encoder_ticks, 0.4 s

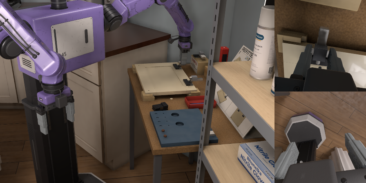R joints 166 28 5 140 118 44 -149, 341 -250 981, 0 0 -100, -1 -100 0, 94. L joints 148 64 -68 68 31 -54 -28, 131 779 861, 0 0 -100, 76 -65 0, 33. Torso joints 784. Base. Camera 1145 -757 1548, -60 67 -44, 74 67 1
3935,2371,2104,3644,3388,2553,349,94,3732,2773,1271,2820,2400,1438,1726,33,784,0,0,2048

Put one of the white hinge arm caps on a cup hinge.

3935,2371,2103,3644,3387,2552,349,94,3750,2733,1248,2854,2413,1428,1726,33,785,0,0,2048
